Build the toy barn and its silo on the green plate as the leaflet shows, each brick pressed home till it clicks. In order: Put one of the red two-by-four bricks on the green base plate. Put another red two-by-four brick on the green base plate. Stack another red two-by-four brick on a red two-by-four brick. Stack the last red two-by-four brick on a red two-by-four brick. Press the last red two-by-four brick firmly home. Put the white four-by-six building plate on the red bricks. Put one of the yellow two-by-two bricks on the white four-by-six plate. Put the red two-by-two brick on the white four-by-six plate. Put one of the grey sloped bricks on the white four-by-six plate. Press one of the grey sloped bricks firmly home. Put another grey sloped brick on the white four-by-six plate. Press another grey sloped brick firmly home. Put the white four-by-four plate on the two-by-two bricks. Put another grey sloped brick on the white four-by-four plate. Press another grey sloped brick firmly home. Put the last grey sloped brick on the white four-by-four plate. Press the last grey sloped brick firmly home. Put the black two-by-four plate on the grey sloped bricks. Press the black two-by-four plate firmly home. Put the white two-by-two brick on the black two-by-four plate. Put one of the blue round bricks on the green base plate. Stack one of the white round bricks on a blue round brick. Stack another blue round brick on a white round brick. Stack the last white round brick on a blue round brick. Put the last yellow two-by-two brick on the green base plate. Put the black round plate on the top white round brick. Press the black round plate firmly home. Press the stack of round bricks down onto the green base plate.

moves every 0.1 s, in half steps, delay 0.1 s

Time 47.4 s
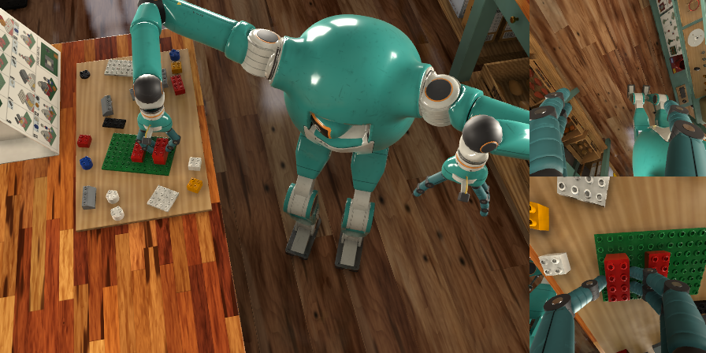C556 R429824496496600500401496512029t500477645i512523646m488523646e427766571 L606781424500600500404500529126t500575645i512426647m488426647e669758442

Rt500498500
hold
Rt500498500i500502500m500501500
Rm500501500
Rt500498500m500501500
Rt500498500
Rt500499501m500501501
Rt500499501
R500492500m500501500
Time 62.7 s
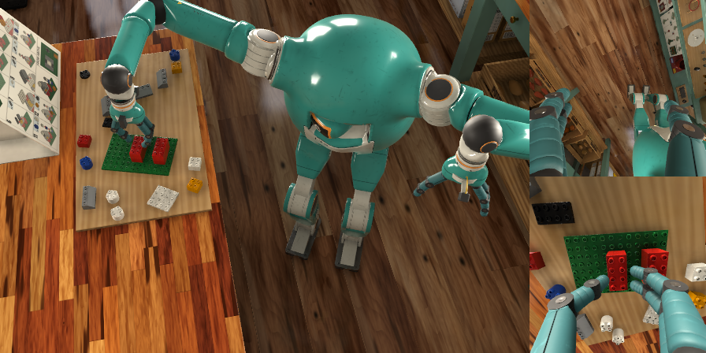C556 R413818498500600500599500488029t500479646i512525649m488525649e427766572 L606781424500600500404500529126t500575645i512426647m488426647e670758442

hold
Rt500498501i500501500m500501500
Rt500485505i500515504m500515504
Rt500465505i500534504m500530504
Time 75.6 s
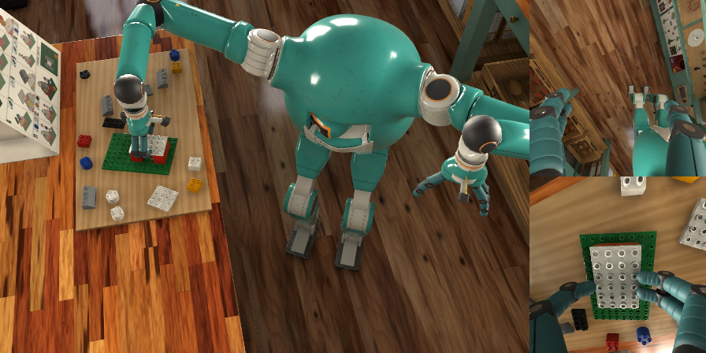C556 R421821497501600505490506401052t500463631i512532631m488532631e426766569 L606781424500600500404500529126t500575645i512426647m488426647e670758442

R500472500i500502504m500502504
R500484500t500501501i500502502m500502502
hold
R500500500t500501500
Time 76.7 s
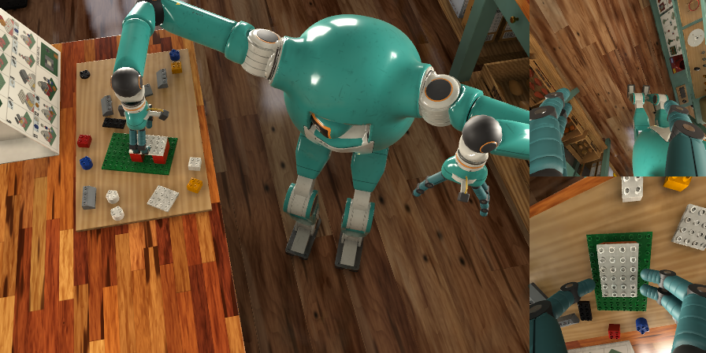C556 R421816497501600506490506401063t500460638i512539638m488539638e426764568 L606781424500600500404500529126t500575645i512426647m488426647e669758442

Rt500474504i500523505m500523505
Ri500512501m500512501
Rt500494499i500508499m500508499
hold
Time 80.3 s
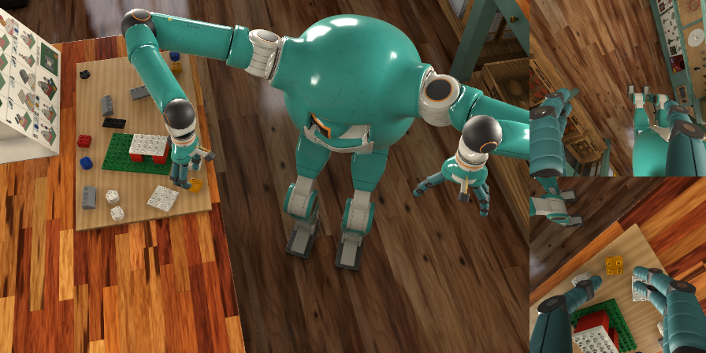C556 R452819469498600496460496409043t500469645i512530646m488529646e422756540 L606781424500600500404500529126t500575645i512426647m488426647e669758442

hold
hold
hold
R503510501
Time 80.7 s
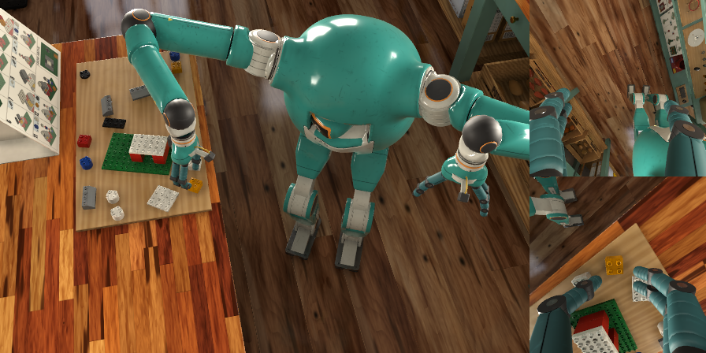C556 R452820469498600496460496409043t500469645i512530646m488529646e422756540 L606781424500600500404500529126t500575645i512426647m488426647e669758442

R507522502
R509536501
R507544502
R504536501
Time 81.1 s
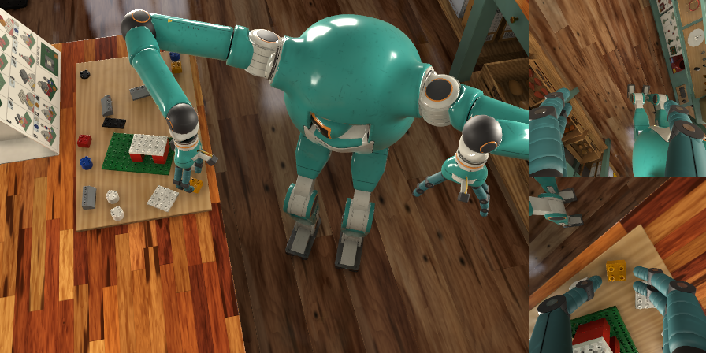C556 R453825470498600496460496408043t500469645i512530646m488529646e422757539 L606781424500600500404500529126t500575645i512426647m488426647e669758442

R503522501
R500514500
R500510500
hold
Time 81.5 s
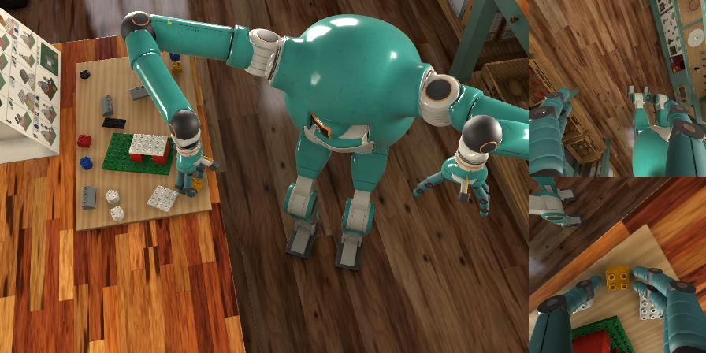C556 R454830470498600496460496409043t500469645i512530646m488529646e422757538 L606781424500600500404500529126t500575645i512426647m488426647e669758442

hold
Rt500504500i500496500m500496500
Rt500511500i500489500m500489500
Rt500507499i500495499m500495499
Rt500501500i500498500m500498500
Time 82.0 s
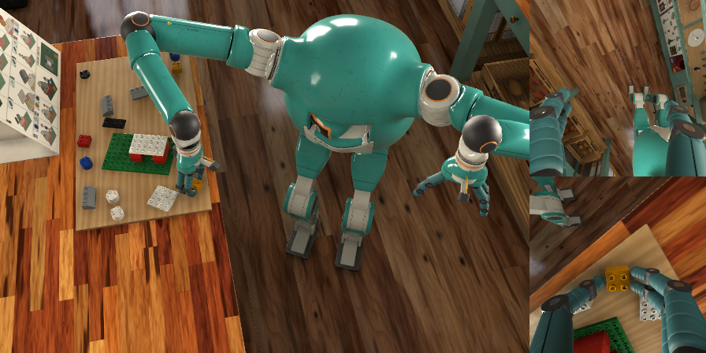C556 R454830470498600496460496409031t500475645i512524647m488524647e422757538 L606781424500600500404500529126t500575645i512426647m488426647e669758442

Rt500501500i500499500m500499500
Rt500513497i500490498m500490498
Rt500524491i500482494m500482494
Rt500527488i500478492m500478492
hold
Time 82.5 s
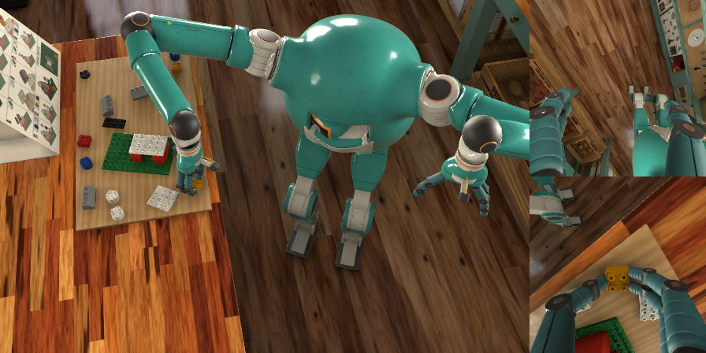C556 R454830470498600496460496409026t500479645i512522646m488522646e422757538 L606781424500600500404500529126t500575645i512426647m488426647e669758442

Rt500526488i500478492m500478492
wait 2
R500496500
R500488500
R500480500
R498472501
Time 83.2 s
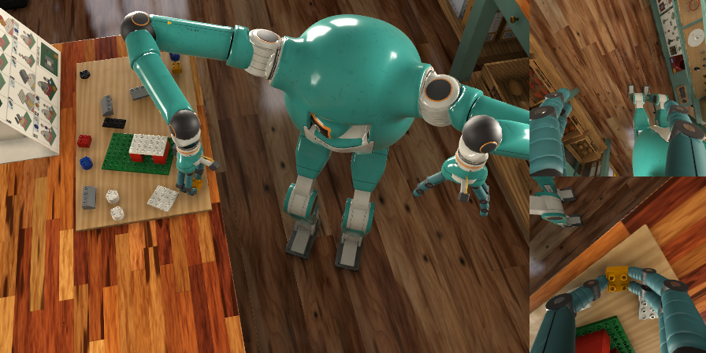C556 R454829470498600496460496408025t500479645i512521646m488521646e422757538 L606781424500600500404500529126t500575645i512426647m488426647e669758442

R499462503
R494454506500498500500
R477454522500494500500
R458456540500490500500e503508562
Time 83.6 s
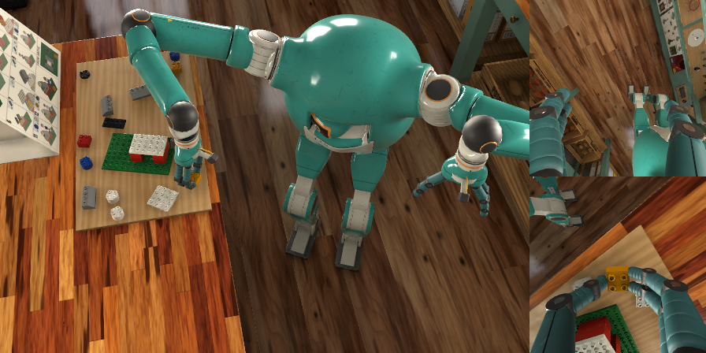C556 R453821470498600496460496408025t500479645i512521646m488521646e422757541 L606781424500600500404500529126t500575645i512426647m488426647e669758442

R437460561500484500500e506518586
R423466574502480499500e511528595
R419472578500478500500e517534593
R420480579500480500500e522532585
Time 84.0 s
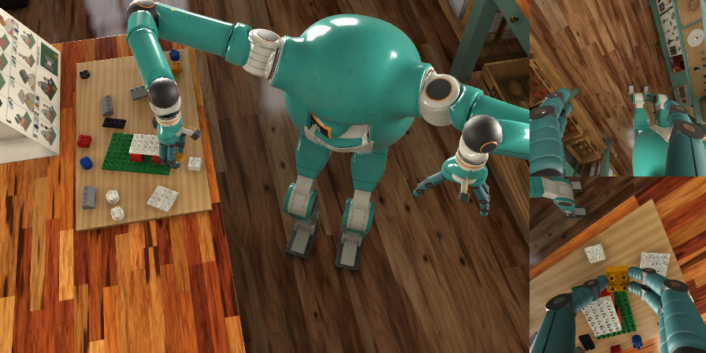C556 R441813482499600495471495405025t500479645i512521646m488521646e423761557 L606781424500600500404500529126t500575645i512426647m488426647e670758442

R428488571501482502500
R439496559503484501500
R455504543503488501500
R471510528500492500500
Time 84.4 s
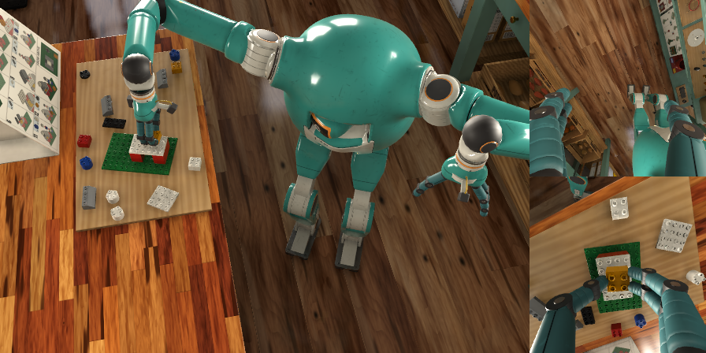C556 R425810497500600495484495401025t500479645i512521646m488521646e428767573 L606781424500600500404500529126t500575645i512426647m488426647e670758442

R485516513
R495518504501498502500
R500512500
R502506499
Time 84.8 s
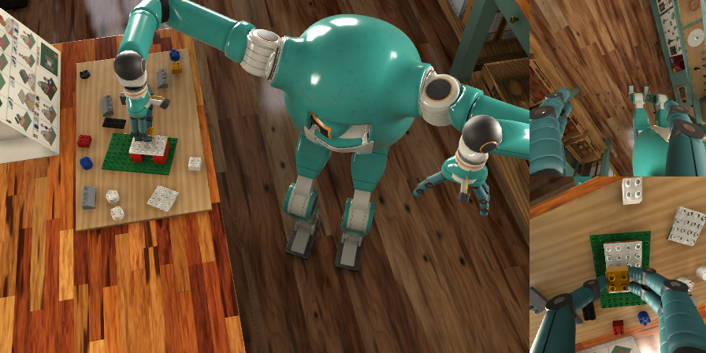C556 R421812501500600495488495401025t500479645i512521646m488521646e430769577 L606781424500600500404500529126t500575645i512426647m488426647e670758442

hold
hold
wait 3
R499508503500498500500
R499514504
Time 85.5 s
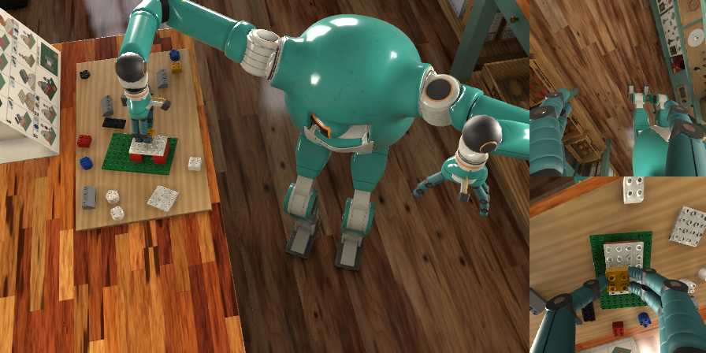C556 R421813501499600496488496401025t500479645i512521646m488521646e430769577 L606781424500600500404500529126t500575645i512426647m488426647e669758442

R501516504498498501500
R501514502
R500510500
hold
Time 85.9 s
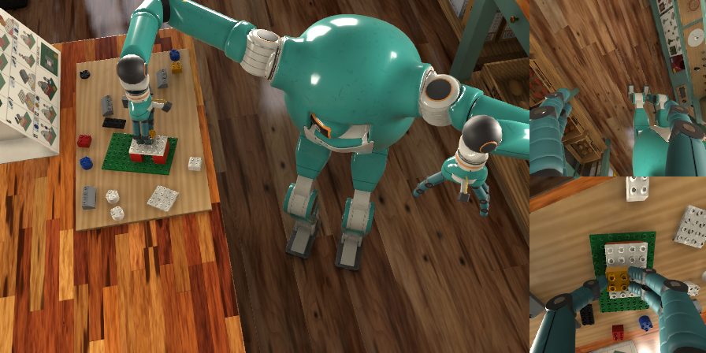C556 R421816502499600495489495401025t500479645i512521646m488521646e430770578 L606781424500600500404500529126t500575645i512426647m488426647e669758442

hold
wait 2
R500508500
R500514500
R500516500498500501500
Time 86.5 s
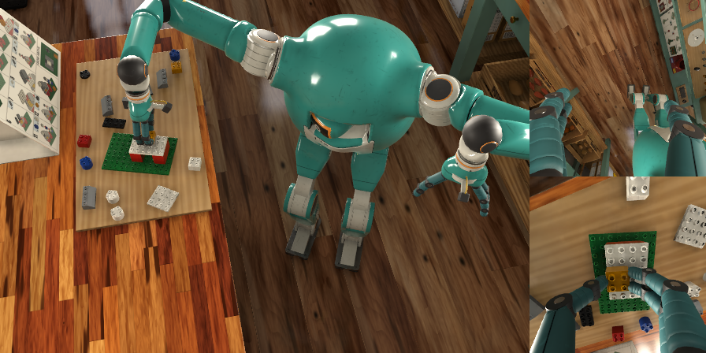C556 R421817502499600495489495401025t500479645i512521646m488521646e430770578 L606781424500600500404500529126t500575645i512426647m488426647e669758442

R500516500496500501500
R500514500502500499500
R499512498508500498500
R499508498
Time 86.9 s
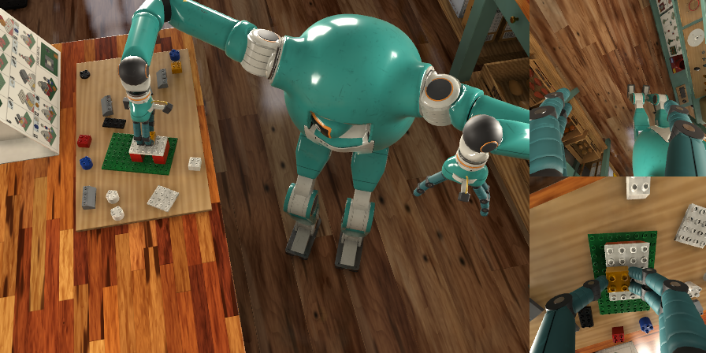C556 R421818502498600494489494401025t500479644i512521646m488521646e431771579 L606781424500600500404500529126t500575645i512426647m488426647e670758442

R500504500500500500500
R500502500
hold
hold
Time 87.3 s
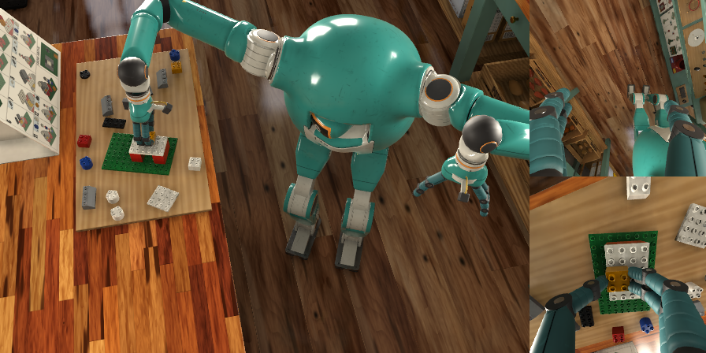C556 R421818502499600495489495401025t500479644i512521646m488521646e430770578 L606781424500600500404500529126t500575645i512426647m488426647e670758442

Rt500514495i500488496m500488496
Rt500501500i500499500m500499500
Rt500499500i500501500m500501500
Rt500498500i500503500m500503500
Rt500497500i500503500m500503500
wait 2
Rt500499500i500501500m500502500
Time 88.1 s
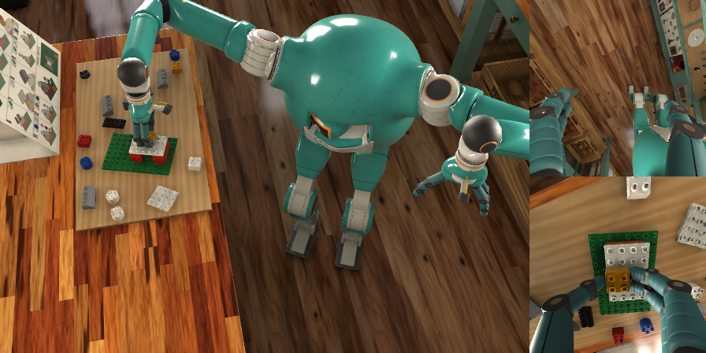C556 R421818501499600496489495401035t500474645i512525646m488526646e430770578 L606781424500600500404500529126t500575645i512426647m488426647e669758442

Rt500498500i500502500
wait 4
R500488500
R500474500t500497500i500503500m500503500
R496464501e499490498
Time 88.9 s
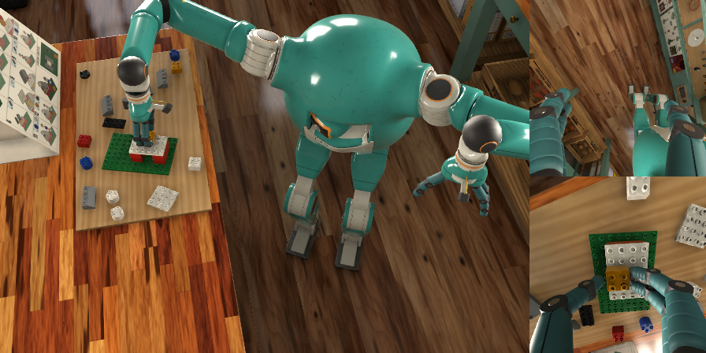C556 R421817502499600496489495401037t500472645i512527646m488527646e430770578 L606781424500600500404500529126t500575645i512426647m488426647e669758442

R486462502
R460468506
R432478509
R404488513
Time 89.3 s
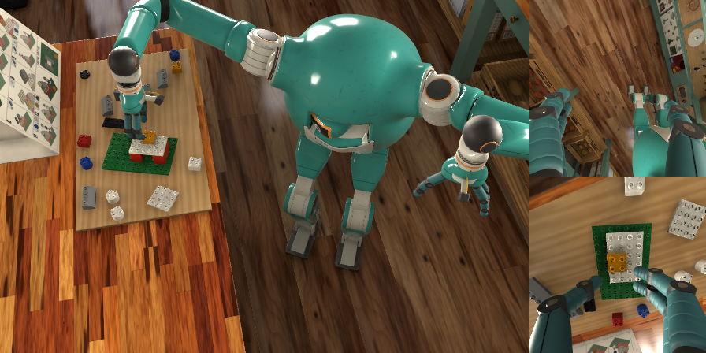C556 R415809502499600495489495401043t500470645i512530646m488529646e430769577 L606781424500600500404500529126t500575645i512426647m488426647e670758442

R388498516500498500500
R380508519e491486478
R379514517
R390522517
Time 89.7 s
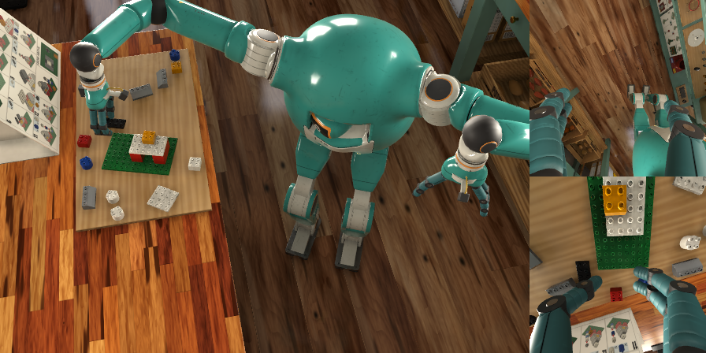C556 R391809506500600495490495401043t500469645i512530646m488530646e428767573 L606781424500600500404500529126t500575645i512426647m488426647e670758442

R404528513501500502500
R426534511
R450534507
R476530503
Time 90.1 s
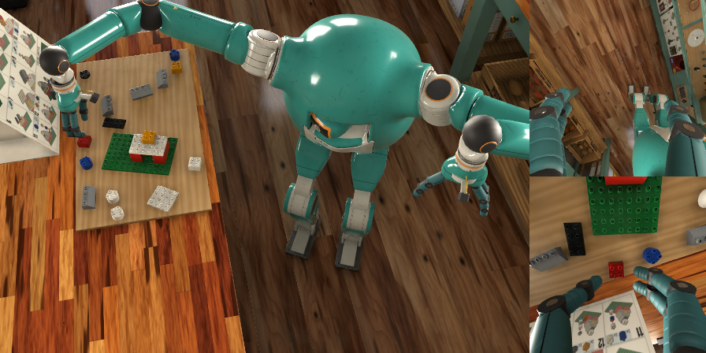C556 R373815508500600496490496401043t500469645i512530646m488530646e425766565 L606781424500600500404500529126t500575645i512426647m488426647e670758442

R492524500
R500516500
R500508500500500500500
hold
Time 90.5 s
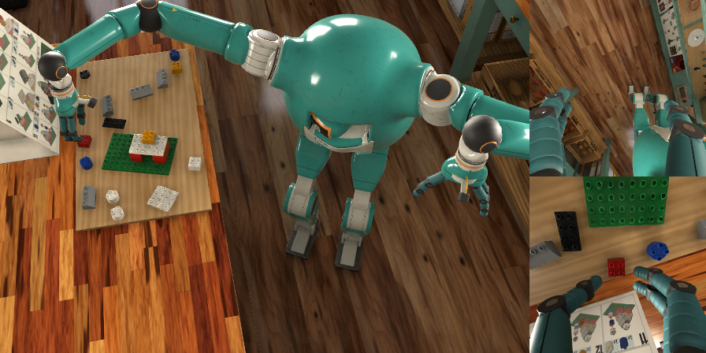C556 R371820508499600496490496401043t500469645i512530646m488530646e424766564 L606781424500600500404500529126t500575645i512426647m488426647e670758442

hold
hold
R502510499
R503524501
R503538501e501500504
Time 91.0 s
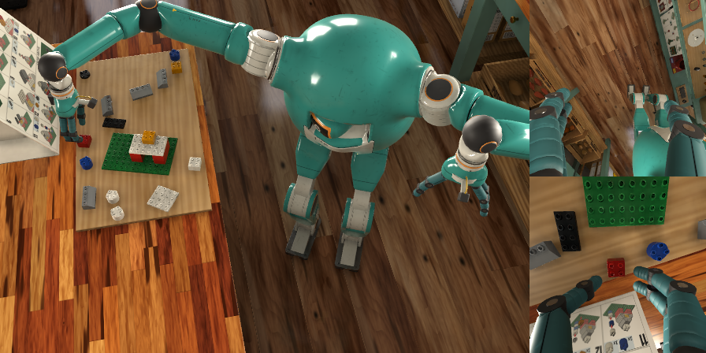C556 R371820508500600496490496401043t500469645i512530646m488530646e424766564 L606781424500600500404500529126t500575645i512426647m488426647e670758442

R500542500e500500500
R500536500
R500524500
R500514500
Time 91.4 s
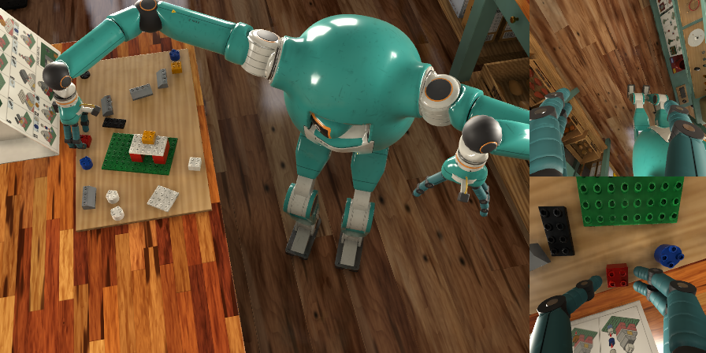C556 R371828508500600496490496401043t500469645i512530646m488530646e424767564 L606781424500600500404500529126t500575645i512426647m488426647e670758442

R500508500
hold
hold
Rt500503500i500496500m500496500
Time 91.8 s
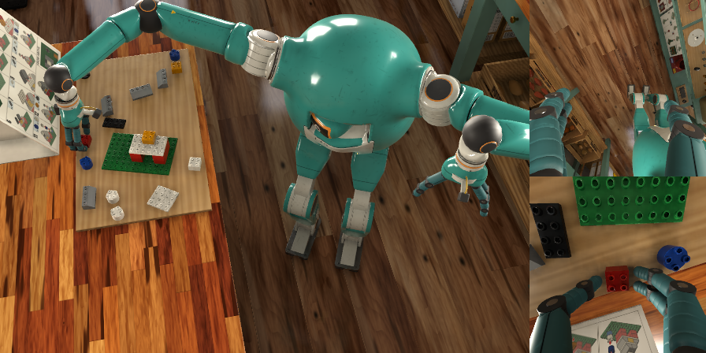C556 R371830508500600496490496401043t500469645i512530646m488530646e424767564 L606781424500600500404500529126t500575645i512426647m488426647e669758442

Rt500511500i500489500m500489500
Rt500506499i500495499m500495499
Rt500501500i500498500m500498500
Rt500501500i500499500m500499500
Rt500513497i500490498m500490498
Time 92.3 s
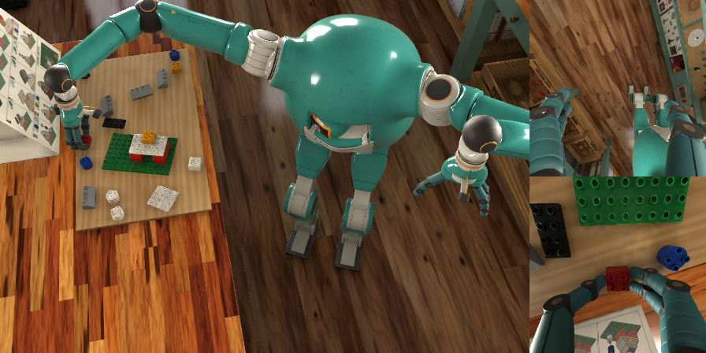C556 R371830508500600496490496401030t500476645i512523646m488523646e424767564 L606781424500600500404500529126t500575645i512426647m488426647e669758442

Rt500523491i500482494m500482494
Rt500527488i500478492m500478492
Ri500479492
Ri500478492m500478492
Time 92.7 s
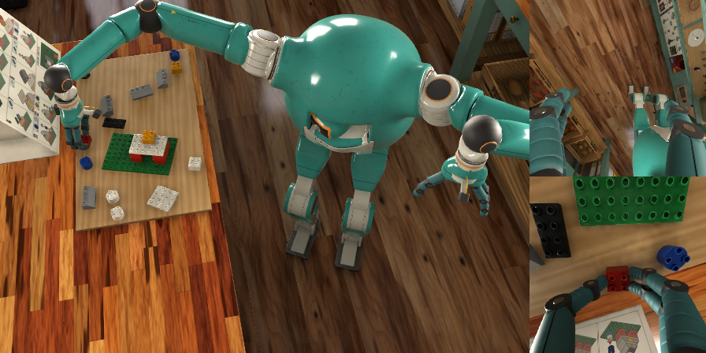C556 R371830508500600496490496401026t500479644i512522646m488522646e424767564 L606781424500600500404500529126t500575645i512426647m488426647e669758442

hold
Rt500526488
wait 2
R500496500
R500490500
R500478500
R502464499
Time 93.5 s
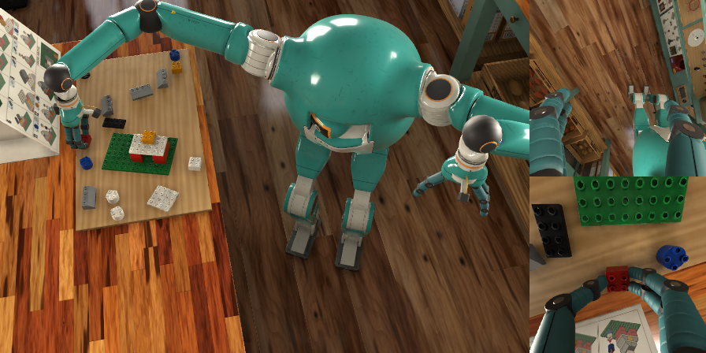C556 R371830508500600496490496401025t500479644i512521646m488521646e424767564 L606781424500600500404500529126t500575645i512426647m488426647e669758442

R506450498500496500500
R515440495500486500500
R538440488500464500500e505492511
R562446478500444500500
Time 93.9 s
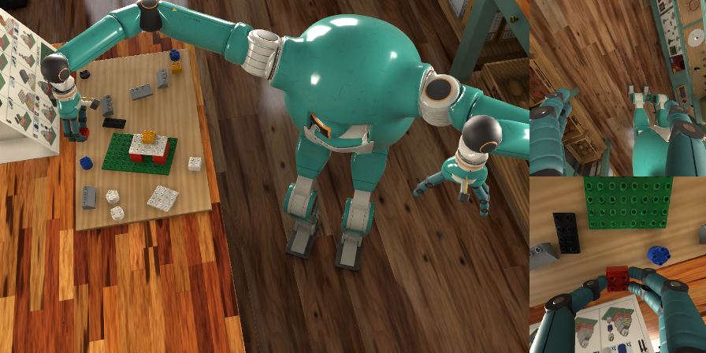C556 R373819508500600496495496400025t500479644i512521646m488521646e425767565 L606781424500600500404500529126t500575645i512426647m488426647e669758442

R578456474500430500500
R585466469499422498500
R587476469501418497500
R589482468501418497500
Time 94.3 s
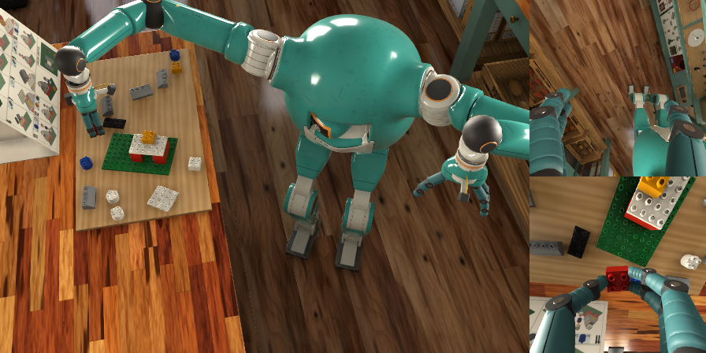C556 R386810504501600495535496406025t500479644i512521646m488521646e426767568 L606781424500600500404500529126t500575645i512426647m488426647e669758442

R587486471499420498500e499498498
R585492471499420498500e498496494
R580500473499426498500e497496490
R569508474499436498500
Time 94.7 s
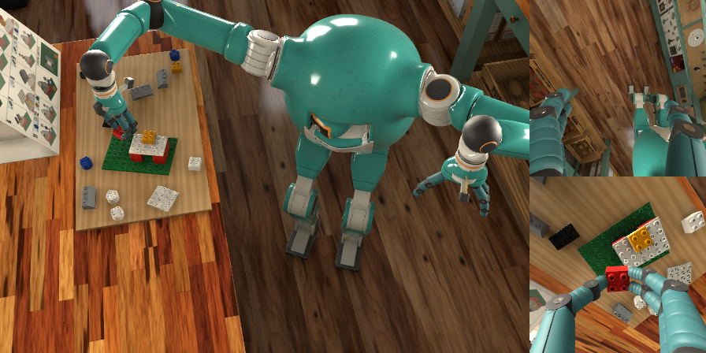C556 R407807497503600498586496450025t500479644i512521646m488521646e426767568 L606781424500600500404500529126t500575645i512426647m488426647e669758442

R555516481499450498500
R538522488499466498500
R519526494500484500500
R506524498500496500500
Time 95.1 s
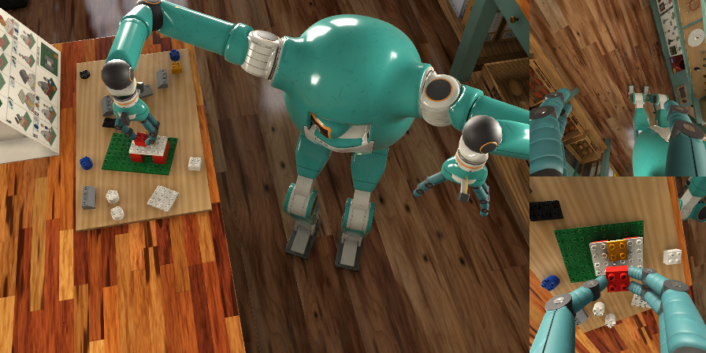C556 R419810493504600499599496486025t500479644i512521646m488521646e425767566 L606781424500600500404500529126t500575645i512426647m488426647e669758442

R500516500
R498508501
hold
hold
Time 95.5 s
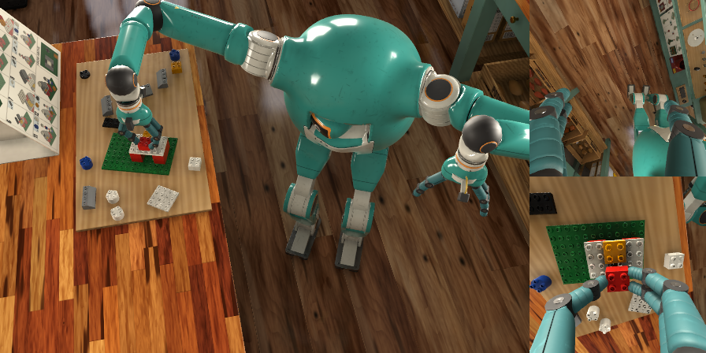C556 R420813492504600500599496488025t500479644i512521646m488521646e425768566 L606781424500600500404500529126t500575645i512426647m488426647e669758442

hold
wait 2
R499508504500498500500
R500516508500496500500
R500518506
